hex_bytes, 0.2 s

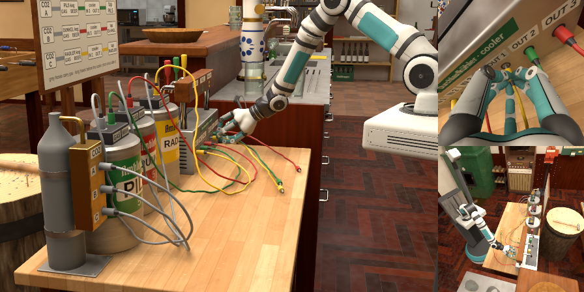R 5 471 1814, -79 59 17, 57 81 -12, 9, tips 0 -12 143, 11 -4 143, 9 9 144, -9 9 144, -12 -4 143. Base. Camera 547, 0 27 96, 100 0 0

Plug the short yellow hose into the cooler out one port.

7FF7D184580A7FF803FFF80085D7C27898247A07B379E79D84C79979C873824798800800800
